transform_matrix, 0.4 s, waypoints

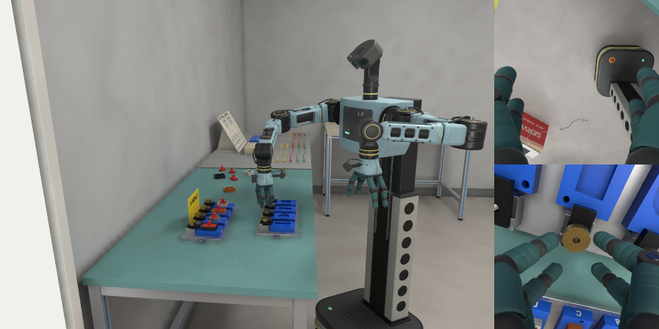R 533 -45 61, 0 0 -100, 18 98 0, 32, tips 18 -24 131, 19 24 131, -19 23 131, -19 -23 131. L 373 400 199, 0 0 -100, 0 -100 0, 112, tips 19 66 131, 19 -66 131, -19 -66 131, -19 66 131. Base. Camera 1151 1347 621, -35 -90 -25, -93 37 -3
right matrix: -0.984 0.178 0.002 0.533 0.178 0.984 0.004 -0.045 -0.001 0.004 -1.000 0.061; gripper: 0.032; thumb: 0.018 -0.024 0.131; index: 0.019 0.024 0.131; middle: -0.019 0.023 0.131; ring: -0.019 -0.023 0.131
left matrix: 1.000 0.002 -0.002 0.373 0.002 -1.000 0.000 0.400 -0.002 0.000 -1.000 0.199; gripper: 0.112; thumb: 0.019 0.066 0.131; index: 0.019 -0.066 0.131; middle: -0.019 -0.066 0.131; ring: -0.019 0.066 0.131
base: 0.000 0.000 0.000

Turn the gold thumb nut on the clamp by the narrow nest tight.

right matrix: -0.572 -0.820 0.005 0.525 -0.820 0.572 0.005 -0.027 -0.007 -0.002 -1.000 0.061; index: 0.019 0.023 0.131; middle: -0.019 0.024 0.131; ring: -0.019 -0.022 0.131
left matrix: 1.000 0.002 -0.001 0.373 0.002 -1.000 0.001 0.400 -0.001 -0.001 -1.000 0.199
